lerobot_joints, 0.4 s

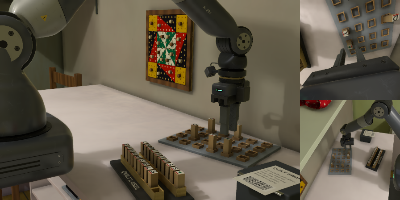R joints 10 56 73 0 51 65, 579 -90 83, 0 0 -100, 97 25 0, 32. Torso joints 580. Base. Camera -77 -730 351, 53 82 -21, 84 -54 1
{"j1.pos": 9.9, "j2.pos": 55.6, "j3.pos": 73.1, "j4.pos": 0.2, "j5.pos": 51.4, "j6.pos": 65.3, "grip.pos": 29, "t1.pos": 579.8, "forward.pos": 0.0, "left.pos": 0.0, "turn_left.pos": 0.0}

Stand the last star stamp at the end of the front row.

{"j1.pos": 10.0, "j2.pos": 57.9, "j3.pos": 73.2, "j4.pos": 0.2, "j5.pos": 49.1, "j6.pos": 64.7, "grip.pos": 29, "t1.pos": 579.8, "forward.pos": -0.2, "left.pos": 0.1, "turn_left.pos": 0.0}
